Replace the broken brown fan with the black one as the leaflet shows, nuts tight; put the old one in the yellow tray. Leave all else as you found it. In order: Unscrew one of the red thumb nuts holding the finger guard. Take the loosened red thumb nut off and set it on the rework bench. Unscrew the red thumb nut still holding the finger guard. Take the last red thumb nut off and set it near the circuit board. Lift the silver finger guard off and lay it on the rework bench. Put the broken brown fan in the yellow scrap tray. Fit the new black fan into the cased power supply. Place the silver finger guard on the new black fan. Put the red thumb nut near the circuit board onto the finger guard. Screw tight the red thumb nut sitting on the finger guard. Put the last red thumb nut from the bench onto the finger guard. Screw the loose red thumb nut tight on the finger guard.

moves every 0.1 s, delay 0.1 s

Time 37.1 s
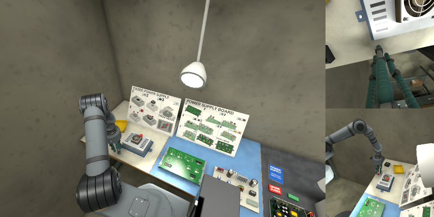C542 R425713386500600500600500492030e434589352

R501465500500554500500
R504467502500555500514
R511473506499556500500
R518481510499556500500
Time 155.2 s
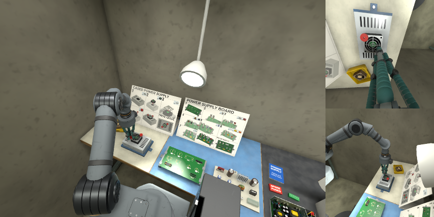C541 R447697400500600499517499401020e449590352

R501500501501555499500
R501500500501556499500
R501500501500556499500
R501500501500555499500
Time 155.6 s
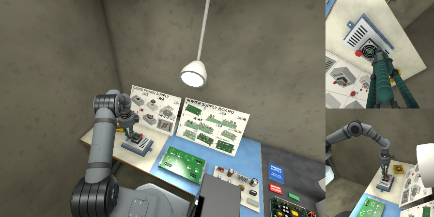C542 R447697400500600499438499421020e449591351

R501500501500555499500
R501500501500555499500
R501500501500551499500e499507495
R501500501500532499500
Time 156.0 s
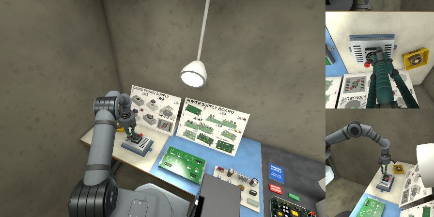C542 R447697400500600499401500490020e449593350

R501500501500512499500
hold
hold
R501500501500497500510
